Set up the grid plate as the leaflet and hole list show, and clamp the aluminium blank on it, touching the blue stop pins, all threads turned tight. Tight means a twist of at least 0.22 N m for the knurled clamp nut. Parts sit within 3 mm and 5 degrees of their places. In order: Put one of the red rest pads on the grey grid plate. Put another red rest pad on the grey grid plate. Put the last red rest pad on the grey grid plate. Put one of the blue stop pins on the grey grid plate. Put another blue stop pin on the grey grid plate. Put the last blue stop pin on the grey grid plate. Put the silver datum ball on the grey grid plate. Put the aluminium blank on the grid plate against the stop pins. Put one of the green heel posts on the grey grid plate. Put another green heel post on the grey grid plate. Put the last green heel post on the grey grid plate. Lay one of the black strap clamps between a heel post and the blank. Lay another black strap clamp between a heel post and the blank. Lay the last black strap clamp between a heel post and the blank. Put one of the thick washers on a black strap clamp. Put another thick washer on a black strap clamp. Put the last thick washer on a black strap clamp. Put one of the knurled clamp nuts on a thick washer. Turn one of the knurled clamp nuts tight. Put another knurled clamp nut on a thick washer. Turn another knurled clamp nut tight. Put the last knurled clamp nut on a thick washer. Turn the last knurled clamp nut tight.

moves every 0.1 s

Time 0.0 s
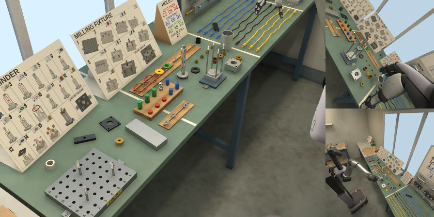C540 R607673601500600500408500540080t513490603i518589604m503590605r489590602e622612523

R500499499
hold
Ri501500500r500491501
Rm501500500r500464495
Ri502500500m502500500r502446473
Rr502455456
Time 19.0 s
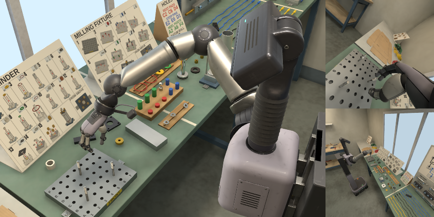C540 R448708452499600500423499437029t512518604i520560605m505560605r492533556e530638488

R536504564
R535506565
R535508564
R535510564
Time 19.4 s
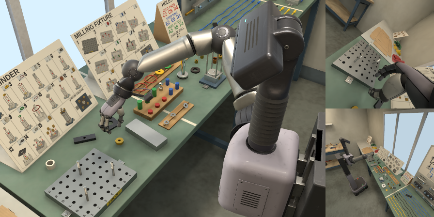C540 R460710475499600500423499436029t512518604i520560605m505560605r492533556e545644499

R535513564e540528520
R535515564e537529517
R535517564e533528513
R535517564501499499500e528525509
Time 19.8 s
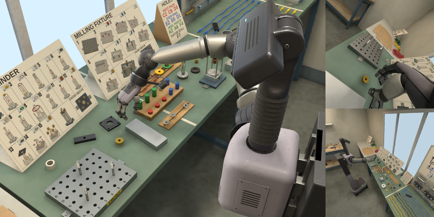C540 R471715496499600500423499436029t512518604i520560605m505560605r492533556e558653505

R534518563
R534518562
R531519556
R527519548
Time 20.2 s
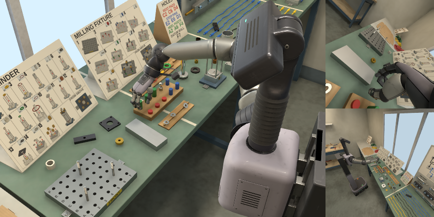C540 R482721517500600500423500436029t512518604i520560605m505560605r492533556e564660507

R519517534
R511513520
R505508509
hold
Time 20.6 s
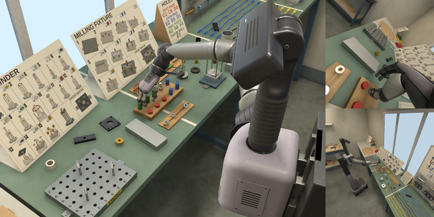C540 R486726524500600500423500436029t512518604i520560605m505560605r492533556e565662508

hold
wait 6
R499499498
hold
hold
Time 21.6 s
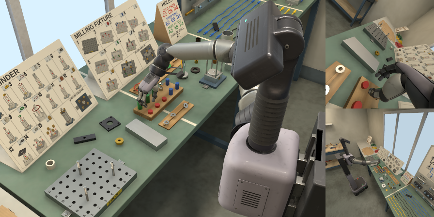C540 R486726524500600500423500436029t512518604i520560605m505560605r492533556e564662508

hold
hold
R500502498
R501505498
R502512497
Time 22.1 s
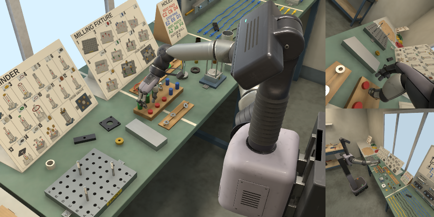C540 R486727524500600500423500436029t512518604i520560605m505560605r492533556e564663508

R502518497
R502521497
R501521498
R500516498
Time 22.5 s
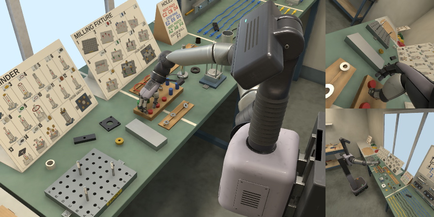C540 R486734523500600500423500436029t512518604i520560605m505560605r492533556e563664508

R500511499
hold
hold
hold
Rt500504500i500496500m500496500
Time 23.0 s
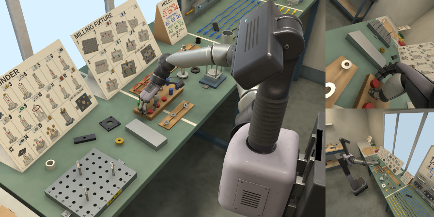C540 R486736523500600500423500436029t512518604i520560605m505560605r492533556e562665508

Ri500495500m500495500
Rt500504500i500495500m500495500
Rt500504500i500495500m500495500
Ri500495500m500495500
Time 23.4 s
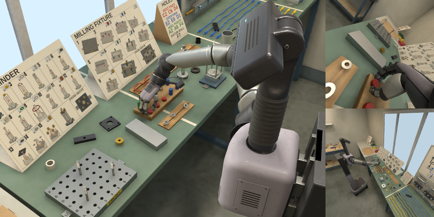C540 R486736523500600500423500436019t513523604i520555605m505555605r492533556e562665508

Rt500503500
Rt500499500i500499500m501500500
Rt501509498i499496498m500497498r500500499
Rt501514496i499493498m500494497r500500497
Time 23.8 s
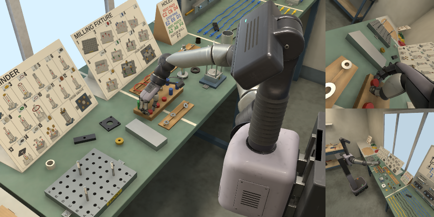C540 R486736523500600500423500436015t513524604i520552605m506552605r492533556e563665508

hold
Rt502516494i499492497m499493497
Rt502518493i498490496m499492496r500500498
Rr500500498
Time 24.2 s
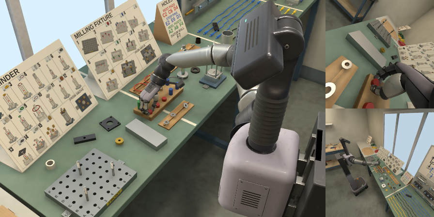C540 R486736524500600500423500436012t513526604i520551605m505551604r492533553e563665508

Rt502517494r500500498
Rm500492497r500500498
Rr500500498
hold
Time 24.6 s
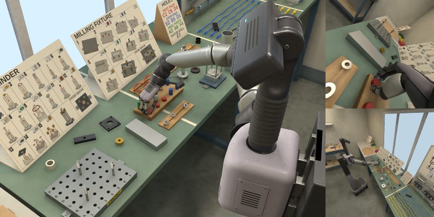C540 R486736523500600500423500436012t513526604i519551605m505550604r492534550e563665508

R500498499t501515495i499491497m500494497r500501498
R500495499i499492497
R500488498t501514495
R500479497t501513496m500494498r500501499
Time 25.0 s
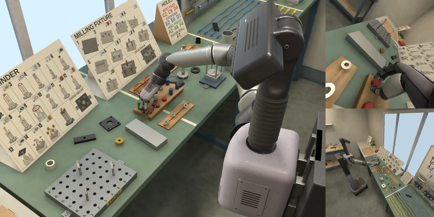C540 R486735523500600500423500436012t512526604i520551605m505551604r492534548e563665508

R497470492
R491463483t501514496r500501499
R484464469
R476470455
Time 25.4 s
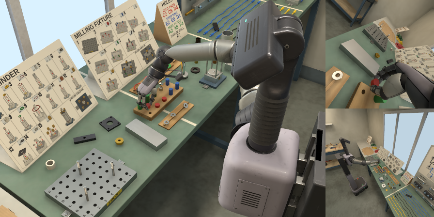C540 R484725519500600500423500436012t512526604i519551605m505551605r491536547e565661508

R471479443e491488498
R467486436e483486497
R465492432t502513496i499493498r500501500e476483495
R465496431
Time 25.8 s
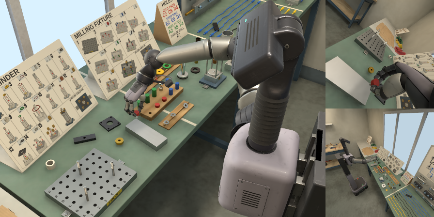C540 R473719499500600501423501436012t512526604i519551605m505551605r491536547e560656506

R465498431t502516494i499492497m500493496
R465499431t502518493i499490496m500492496
R465500431
R465500431t502519492i498490496
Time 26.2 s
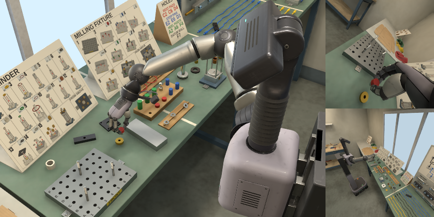C540 R462719477501600501423501436012t512526604i520551605m505551604r491537547e547648502

R464499431499501501500t502521492i498489496m500491496
R464499431
R465500431
R465501431
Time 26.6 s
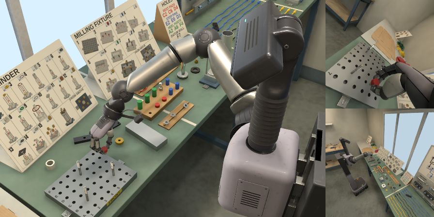C540 R450719454500600500423500436011t512527604i521551605m506551605r491537547e530642491

R466504432t502519493i497490497
R467509434
R471515441t502517494i498491497m499492496
R477521453t502516494
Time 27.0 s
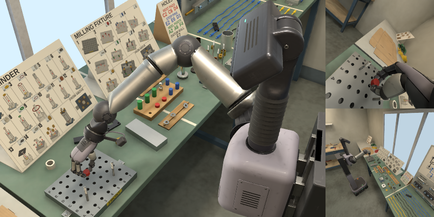C540 R439722432500600500423500436012t512526604i519551605m506551605r491537547e514641475

R485523469t502515495m499493497
R492520483i498491497
R497514493t502509497i499494498m500496498
hold
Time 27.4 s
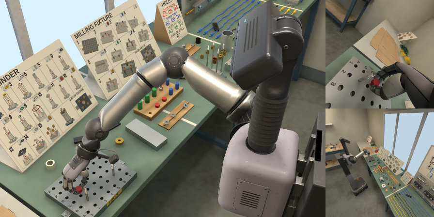C540 R435729424500600500423500436012t512526604i520551605m505551604r491537547e508645469

Rt502510497
Rt501512497m500495498
Rt502515496i498492497m500494498
Rt502516495m500494497
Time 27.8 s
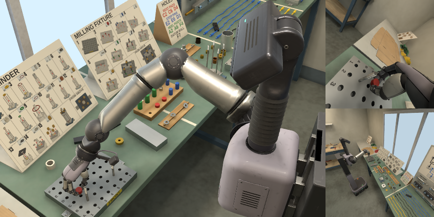C540 R435729424500600500423500436012t513526604i520551605m505551605r491537547e508645469

Rt502517495i498490497m500492497
Rt502515495
hold
Rt501514496i499491497m499493498
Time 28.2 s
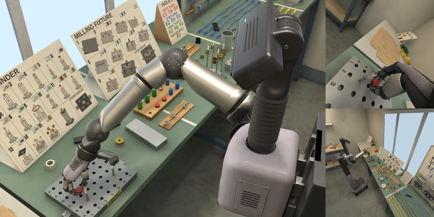C540 R435729424500600500423500436012t513526604i520551605m506551605r491537547e508645469

Rt501512496i499492497m499494498
Rt501511497i499493498m499495498
Rt501510497i499494498
Rt501509497i499495498m500496498
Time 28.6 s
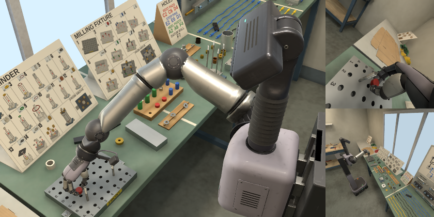C540 R435729424500600500423500436012t512525604i520551605m505550605r491537547e508645469

R501500500t501508498
Rm500497499
Rt502510497m500496498
Rt502512497i498494498
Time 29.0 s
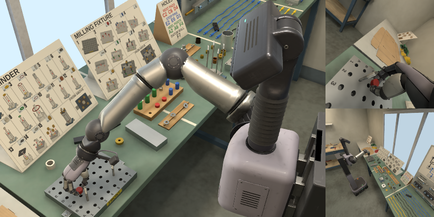C540 R435730424500600500423500436013t512525604i520551605m505550605r491537547e508645469

R501499499m500495498
Rt501513496
Ri499493498
hold
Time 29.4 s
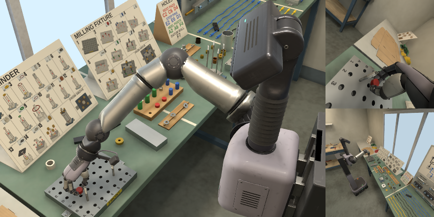C540 R435730424500600500423500436012t513525604i519551605m505550605r491537547e508645469

Rt501512497
R501500500500499500500
R501501500t501511497i499493498
R501502500t501510497i499494498m500496498
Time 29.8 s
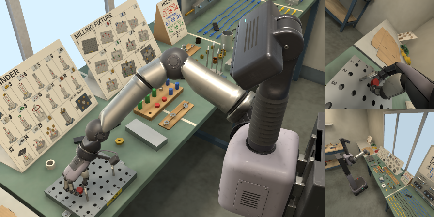C540 R435730424500600500423500436012t513525604i520551605m505550605r491537547e508646469

R500503500t501509497
R500504499
R500505499t501509498i499495499m500497499
R501506499t501510497i499495498
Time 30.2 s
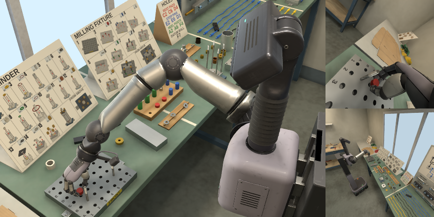C540 R435731424500600500423500436013t512525604i520551605m506550605r491537547e507647469

R501505499t502512497i499494498m500496499
R501504499t501511497
hold
Rt501510497
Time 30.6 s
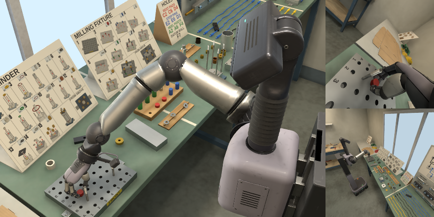C540 R435733425500600500423500436013t513525604i520551605m506551605r491537547e507648469

Rt501509497
Rt501509498
Ri499495498
Ri499494498
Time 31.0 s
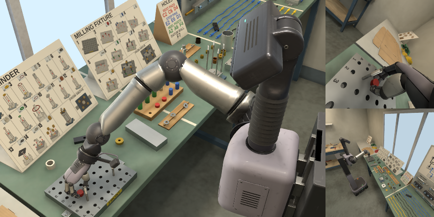C540 R435733424500600500423500436013t512525604i520551605m506550605r491537547e507648469

hold
hold
R501501499t502509498i499495499
R501503499t502508498i499496499m499497499
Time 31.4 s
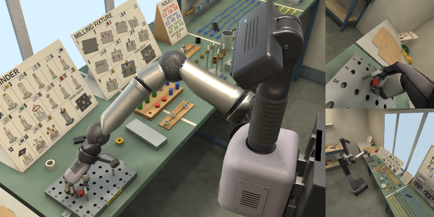C540 R435733424500600500423500436013t513525604i520551605m506550605r491537547e507648469

R501504499
R500504499t501505499i499497499m500498499
R500503499t500502500i500499500m501499500
Rt500499500i500501500m501501500
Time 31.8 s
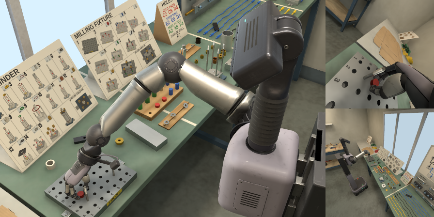C540 R435735424500600500423500436014t513524605i520552606m506551606r491537547e506649469

Rt500498500i500502500m500502500
Rt500497500i500503500m500504500
Rt500496500i500504500m500505500
Rt500495500i500507500m500508500r500498503
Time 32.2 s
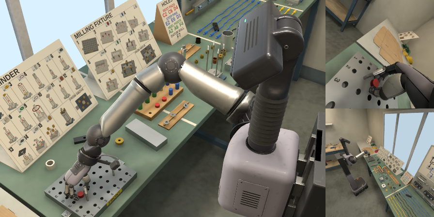C540 R435735424500600500423500436022t513521605i520555606m506555605r491536547e506649469

Rt500497500r500498505
Rr500498506
Rr500499505
hold
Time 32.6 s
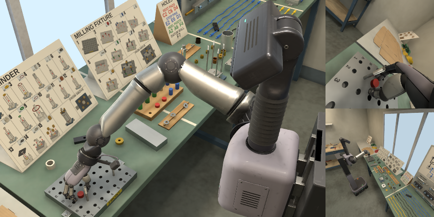C540 R435735424500600500423500436029t513518605i520560606m506561605r492534554e506649469

Rr500500502
hold
Rr500500501
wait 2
R502494502
R505488506
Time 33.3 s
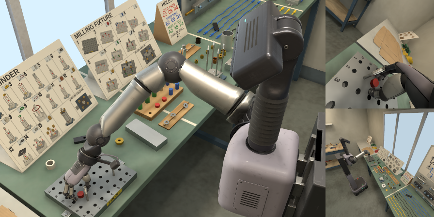C540 R435734425500600500423500436029t513518605i520560606m506561605r492534555e506649469

R511482518
R519479531
R526482547e534491540
R532486558e542497547
